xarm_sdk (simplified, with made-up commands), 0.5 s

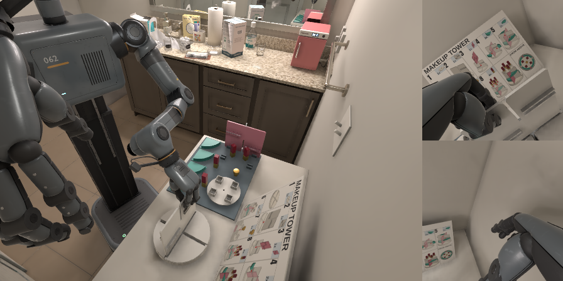R 702 -169 578, -3 23 -97, 86 -49 -14, 96, tips 17 -13 122, 29 106 123, 6 107 125, -18 107 121. L 600 38 172, 10 -6 -99, -96 -26 -8, 0, tips 17 -37 123, 24 -53 125, 6 -52 124, -14 -42 56. Camera 910 -172 769, -52 52 -68, 69 72 3
right.set_servo_cartesian([702.0, -168.5, 578.2, -171.8, -10.8, 58.8])
right.set_gripper_position(850)
right.move_thumb(16.8, -12.7, 121.9)
right.move_index(29.1, 106.0, 123.5)
right.move_middle(5.6, 107.0, 124.6)
right.move_ring(-18.0, 106.8, 121.1)
left.set_servo_cartesian([599.9, 38.1, 172.4, -175.6, -5.1, -75.0])
left.set_gripper_position(0)
left.move_thumb(16.6, -37.2, 122.6)
left.move_index(24.0, -52.5, 124.7)
left.move_middle(5.6, -51.6, 124.3)
left.move_ring(-13.5, -42.3, 56.4)

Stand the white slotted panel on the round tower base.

right.set_servo_cartesian([701.8, -168.8, 578.2, -171.8, -10.9, 58.7])
left.set_servo_cartesian([600.3, 37.6, 154.7, -175.6, -5.1, -74.9])
left.move_thumb(22.4, -71.2, 105.0)
left.move_index(21.9, -33.1, 115.4)
left.move_middle(5.6, -34.0, 113.3)
left.move_ring(-13.4, -42.3, 56.3)
